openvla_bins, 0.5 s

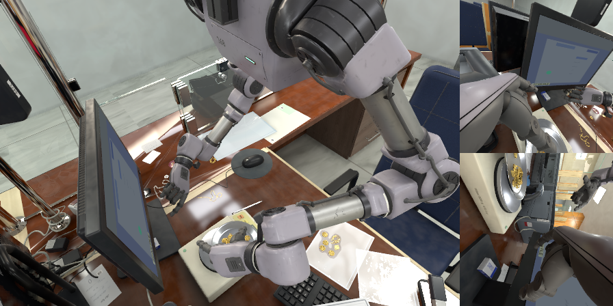R -219 174 942, -66 74 9, 46 50 -73, 55, tips 15 -1 124, 25 94 126, 5 43 74, -11 40 66, -27 38 59. L -19 218 685, -12 -3 99, 93 -36 10, 72, tips 15 12 123, 26 -105 125, 5 -43 74, -11 -40 66, -27 -37 60. Base. Camera 955, -9 -71 -70

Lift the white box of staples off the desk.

131 153 153 128 128 128 146 128 128 128 128 128 128 128 128 128 128 128 128 128 128 128 131 153 153 128 128 128 189 128 128 128 128 128 128 128 128 128 128 128 128 128 128 128 128 128 128
